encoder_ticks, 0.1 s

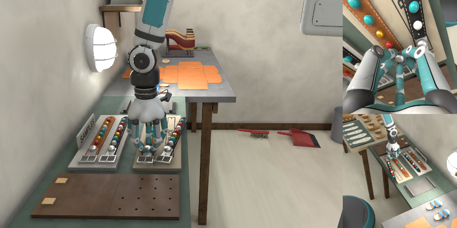R joints -22 65 98 0 16 -95, 518 183 28, 0 0 -100, -45 90 0, 27, tips 0 -21 147, 20 -7 147, 13 18 147, -13 17 147, -20 -7 147. Torso joints 867. Base. Camera 134 798 437, 41 -82 -40, -90 -44 -1
1802,2790,3163,2051,2235,967,27,0,-21,147,20,-7,147,13,18,147,-13,17,147,-20,-7,147,867,0,0,2048

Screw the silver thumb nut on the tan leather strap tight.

1803,2791,3162,2051,2237,664,27,0,-21,147,20,-7,147,13,18,147,-12,17,147,-20,-7,147,867,0,0,2048
